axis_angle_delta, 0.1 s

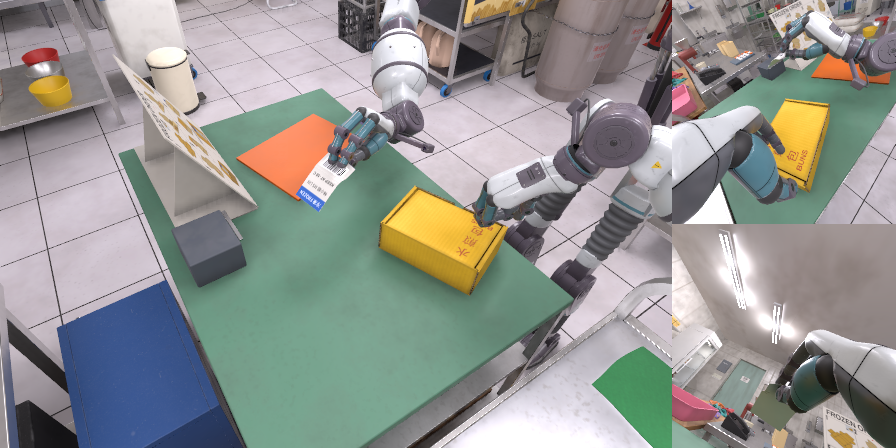R 713 -178 201, 90 31 -30, 29 9 95, 0, tips 22 50 152, 30 66 154, 6 65 154. L 497 59 133, -20 -14 -97, -91 40 13, 29, tips 21 -24 154, 22 -93 155, 9 -54 93. Base. Camera 1068 398 731, -35 -60 -72, -86 52 -1

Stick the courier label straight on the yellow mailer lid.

right position: -5.2 1.8 0.2; rotation: 0.19 -0.33 0.93 3.0; thumb: 0.2 1.0 -0.4; index: -0.1 -0.8 -0.3; middle: 0.0 -0.3 -0.1
left position: 0.0 0.0 0.0; gripper: 2.9; thumb: 0.0 0.0 0.0; index: 0.0 0.0 0.0; middle: 0.0 0.0 0.0
base: 0.0 0.0 0.0
